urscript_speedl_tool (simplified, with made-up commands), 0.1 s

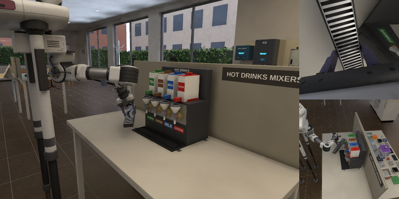R -134 389 1324, 29 95 7, 96 -30 -1, 61. Base. Camera 1246, 0 21 98, 100 0 0

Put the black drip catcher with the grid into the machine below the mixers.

speedl(in_tool([-0.179, 0.075, 0.038, -0.08, 0.04, -0.48]), a=5)
rq_move(121)
set_base([0.000, 0.000, 0.00])
